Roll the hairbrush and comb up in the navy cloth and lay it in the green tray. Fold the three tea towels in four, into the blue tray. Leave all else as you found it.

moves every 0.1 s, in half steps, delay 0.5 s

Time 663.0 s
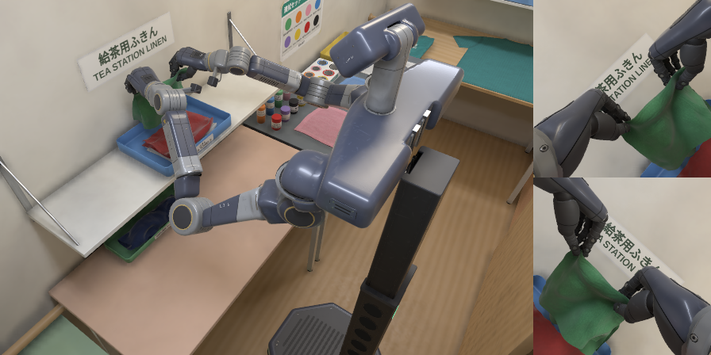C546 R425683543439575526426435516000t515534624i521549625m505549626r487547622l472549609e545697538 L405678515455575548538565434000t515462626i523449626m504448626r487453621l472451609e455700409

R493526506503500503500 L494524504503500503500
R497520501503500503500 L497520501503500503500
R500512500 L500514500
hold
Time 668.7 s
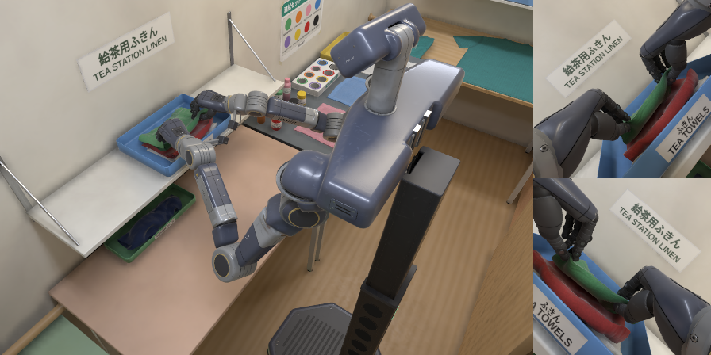C546 R440716531441577524424437518000t515534624i521549625m505549626r487547622l472549609e562724524 L425716501457577547539563433000t515462626i523449626m504448626r487453621l472451609e481730395

R503496497t503526489i498485493m500493496r500502500l500502500 L505498498t503470487i496516493m501508495r500498500l500498500
R505494498t501513495i499499498m499504498r499510501l499508501 L506496496t502486494i497503498m500498498r500492500l499492501
R505492498t500497499i500513500m499514500r500515500l499518501 L506496496t501505499i498489500m500490499r500480502l499482501
R503492497t500490500i500518500m500518501r500515500l500520500 L506494496t500513499i498488499m500488499r499480501l501481500
R503494497t500486502i500517500m500515501r501509499l501513499 L506494496t501516500i499485499m500486500r501488499
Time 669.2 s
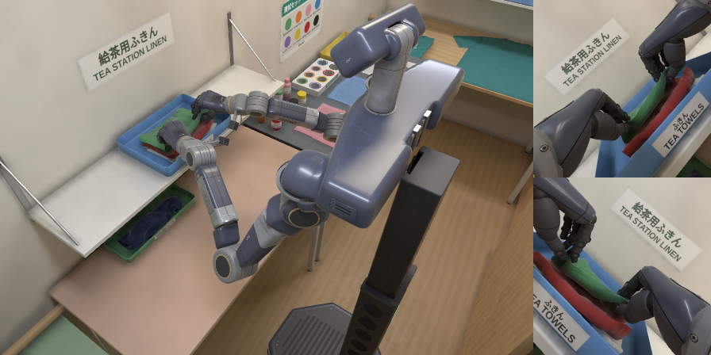C546 R441717531442578524424438518000t515534624i521549625m505549626r487547622l472549609e562724524 L425716501458578547540562433000t515462626i523449626m504448626r487453621l472451609e481730394

R503494497t500492501i500509500m500507500r500508499 L506496496t500510500i499490500m500492500r501495499
Ri500502500 Lt500503500i500495500
Lr500499500
L503498499
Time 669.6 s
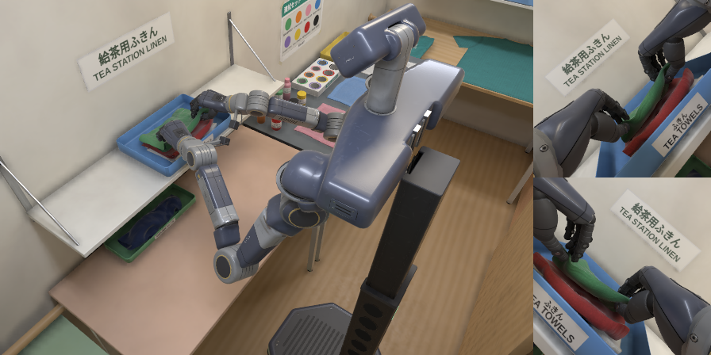C546 R441716531442578524424438518019t515530624i521564625m504565626r487563622l471568610e562724525 L426715501458578547540562433016t515469624i521439625m504437625r487434623l472432610e481730394

Rl501500500
hold
hold
R509496495t500501500 L509496495
